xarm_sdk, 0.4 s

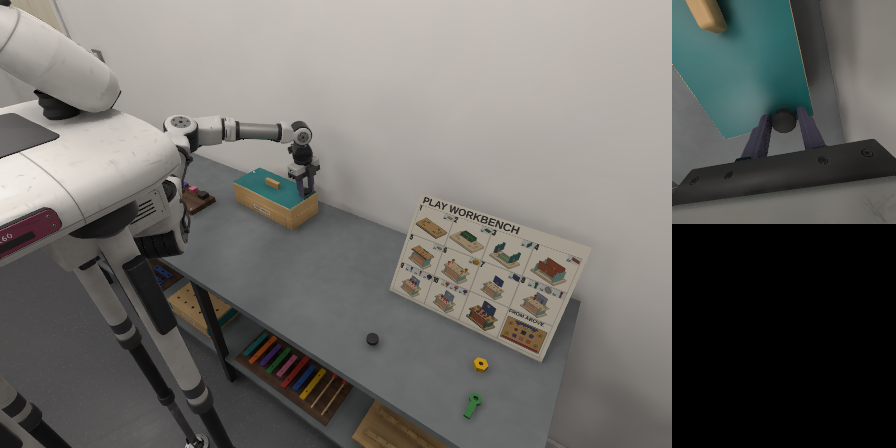R 806 51 934, 1 -1 -100, 99 -14 1, 37. Base. Camera -51 -714 1651, 64 47 -61, 58 -81 -3
arm.set_servo_cartesian([806.2, 51.4, 933.6, 179.6, 0.3, 82.1])
arm.set_gripper_position(285)
base.move(0.0, 0.0, 0.0)

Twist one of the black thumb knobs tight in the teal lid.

arm.set_servo_cartesian([806.0, 51.7, 933.4, 179.8, 0.2, 85.6])
